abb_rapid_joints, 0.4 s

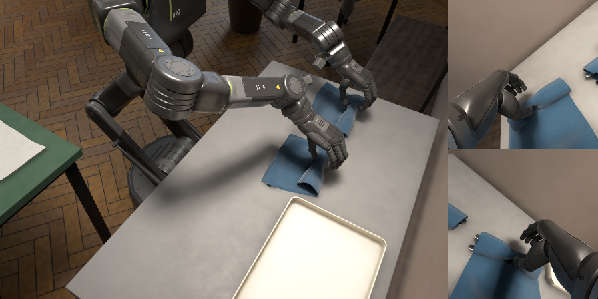R joints 91 33 -112 93 33 -56 91, 604 -142 56, 20 -1 -98, 98 -4 20, 42, tips 15 17 124, 21 74 125, 4 74 125, -13 74 122, -27 77 109. L joints 50 22 -49 88 18 -69 42, 617 104 57, 19 -2 -98, -98 9 -19, 40, tips 15 -19 124, 21 -74 125, 4 -74 125, -13 -74 122, -28 -77 110. Torso joints 281. Base. Camera 640 -800 767, -30 58 -75, 88 48 1
T_ROB_R: MoveAbsJ [91.4,32.8,-111.9,93.4,33.2,-56.0,91.0], vmax, fine, tool0;
T_ROB_R: g_MoveTo 42.0;
T_ROB_R: Set_thumb [15.1,16.8,124.3];
T_ROB_R: Set_index [20.7,73.9,125.4];
T_ROB_R: Set_middle [3.9,73.8,124.9];
T_ROB_R: Set_ring [-12.9,74.3,121.8];
T_ROB_R: Set_little [-27.5,76.9,109.0];
T_ROB_L: MoveAbsJ [50.5,22.2,-49.2,88.2,17.9,-68.8,42.3], vmax, fine, tool0;
T_ROB_L: g_MoveTo 39.8;
T_ROB_L: Set_thumb [14.9,-19.5,124.3];
T_ROB_L: Set_index [21.0,-74.1,125.0];
T_ROB_L: Set_middle [4.1,-74.3,125.0];
T_ROB_L: Set_ring [-12.6,-74.1,122.0];
T_ROB_L: Set_little [-27.9,-76.8,109.5];
Set_torso [281.0];
Set_base [0.0,0.0,0.0];

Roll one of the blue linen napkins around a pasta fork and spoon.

T_ROB_R: MoveAbsJ [96.7,33.3,-110.8,104.0,46.3,-65.8,90.2], vmax, fine, tool0;
T_ROB_R: g_MoveTo 39.7;
T_ROB_R: Set_thumb [15.2,18.9,124.4];
T_ROB_R: Set_index [20.8,73.8,125.4];
T_ROB_R: Set_little [-27.4,76.9,109.0];
T_ROB_L: MoveAbsJ [50.4,28.1,-47.3,101.9,26.2,-84.4,43.9], vmax, fine, tool0;
T_ROB_L: Set_thumb [14.7,-19.2,124.0];
T_ROB_L: Set_ring [-12.5,-75.0,122.3];
T_ROB_L: Set_little [-28.0,-76.9,109.0];
Set_base [0.1,0.1,0.0];
